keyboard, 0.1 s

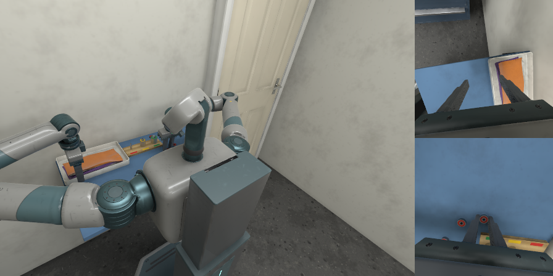R -128 806 988, -11 99 13, -78 0 -63, 25. L -463 709 654, -11 98 13, -62 -17 76, 90. Base. Camera 1620, 8 57 82, 99 -14 0

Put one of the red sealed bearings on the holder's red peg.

R> r2 x6
